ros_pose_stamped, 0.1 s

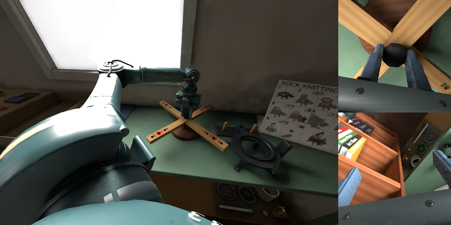R 399 -257 405, 0 0 -100, 0 100 0, 110. L 448 390 116, 0 0 -100, 45 -89 0, 33. Base. Head 52 36. Camera 83 69 478, 49 64 -59, 79 -61 0
right_pose: {position: {x: 0.3990, y: -0.2570, z: 0.4052}, orientation: {x: 0.000, y: -1.000, z: 0.000, w: 0.000}}
right_gripper: {position: 0.1100}
left_pose: {position: {x: 0.4477, y: 0.3898, z: 0.1159}, orientation: {x: 0.973, y: 0.232, z: 0.000, w: 0.001}}
left_gripper: {position: 0.0330}
base: {forward: 0.0000, left: 0.0000, turn_left: 0.000}
head: {pan: 0.912, tilt: 0.630}

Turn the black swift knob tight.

right_pose: {position: {x: 0.3984, y: -0.2570, z: 0.4054}, orientation: {x: 0.000, y: -1.000, z: 0.000, w: 0.000}}
left_pose: {position: {x: 0.4462, y: 0.3898, z: 0.1159}, orientation: {x: 1.000, y: -0.022, z: 0.001, w: 0.005}}
left_gripper: {position: 0.0002}
